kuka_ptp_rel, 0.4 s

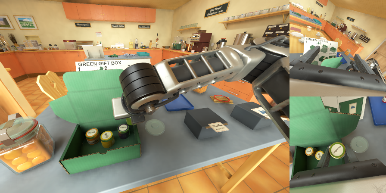R joints 113 25 -93 127 -109 88 98, 409 -35 956, 64 5 -77, 9 -100 0, 47. L joints 72 45 6 128 -97 91 40, 365 210 1245, 78 -62 -7, -59 -77 24, 110. Torso joints 283. Base. Head -12 29. Camera 129 -19 1182, 85 -19 -49, -21 -98 0

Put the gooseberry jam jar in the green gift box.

R: PTP_REL {A1 1.46, A2 -19.45, A3 1.59, A4 -10.38, A5 2.78, A6 3.85, A7 8.53}
R: GRIP(36.7)
L: PTP_REL {A1 0.11, A2 0.01, A3 -0.05, A4 -0.06, A5 0.02, A6 0.02, A7 0.01}
